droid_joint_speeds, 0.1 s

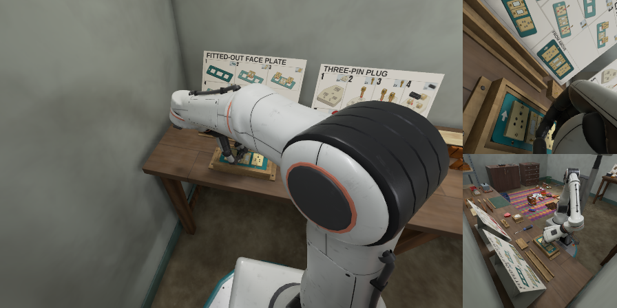R joints -46 13 105 -69 92 49, 472 225 54, -24 -38 -89, 90 -42 -6, 0, tips 24 55 155, 26 75 157, 9 62 100, -14 57 89, -30 57 80. Torso joints 342. Base. Camera 17 173 605, 65 13 -75, 20 -98 0

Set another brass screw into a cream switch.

[0.01, 0.00, 0.02, 0.01, -0.03, 0.03, 1.00, 0.000, 0.000, 0.000, 0.000, 0.000, 0.000, 0.000, 0.000, 0.000, 0.000, 0.000, 0.000, 0.000, 0.000, 0.000, 0.000, 0.000, 0.000, 0.00]
